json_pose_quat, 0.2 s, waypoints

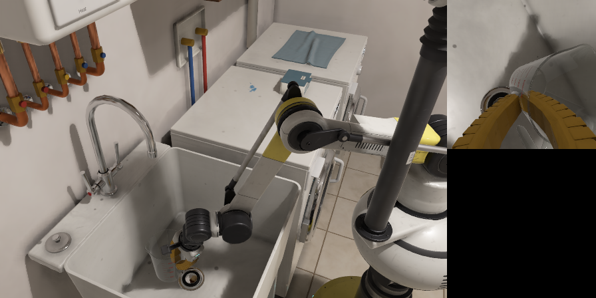R 263 645 98, 29 22 -93, 87 35 35, 2. Camera -470 759 1142, 73 -27 -62, -35 -94 0
{"arm": {"position": [0.263, 0.645, 0.098], "rotation": [0.060, 0.544, 0.819, 0.174], "gripper": 0.002}}

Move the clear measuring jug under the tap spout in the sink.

{"arm": {"position": [0.263, 0.645, 0.097], "gripper": 0.043}}
